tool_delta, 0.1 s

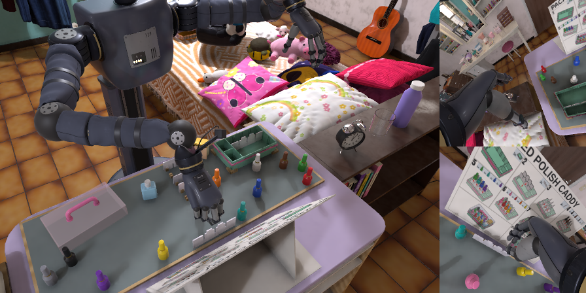R -8 702 499, 0 100 0, 56 0 -83, 10, tips 15 34 124, 23 59 125, 7 60 126, -10 40 66, -22 39 60. L 263 492 948, 0 100 0, -67 0 74, 96, tips 15 12 123, 21 -106 124, 4 -106 125, -13 -107 122, -28 -104 102. Base. Camera 831, 2 68 73, 100 -3 0

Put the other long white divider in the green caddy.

R500499514500500500499t500500500i500500500m500500500r500500500l500500500 L500500500 B500500500
